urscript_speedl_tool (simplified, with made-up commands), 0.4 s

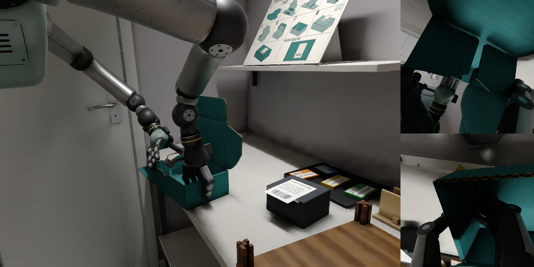R -12 370 720, 16 98 -8, -53 16 83, 31, tips 0 -24 144, 23 27 146, 0 25 146, -23 24 146. L -109 338 888, 50 58 -65, 65 24 72, 126, tips 0 93 134, 23 -92 135, 0 -91 136, -23 -92 135. Base. Camera 1186, -1 26 97, 100 6 0

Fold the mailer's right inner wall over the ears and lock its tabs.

right: speedl(in_tool([0.001, 0.000, 0.008, 0.18, -0.01, 0.00]), a=5)
right: rq_move(228)
right: set_thumb([0.000, 0.011, -0.005])
right: set_index([0.000, -0.007, -0.002])
right: set_middle([0.000, -0.007, -0.001])
right: set_ring([0.000, -0.007, -0.002])
left: speedl(in_tool([0.000, 0.000, 0.000, 0.00, 0.00, 0.00]), a=5)
left: rq_move(0)
left: set_thumb([0.000, 0.001, -0.003])
left: set_index([0.000, 0.000, 0.000])
left: set_middle([0.000, 0.000, 0.000])
left: set_ring([0.000, 0.000, 0.000])
set_base([0.000, 0.000, 0.000])
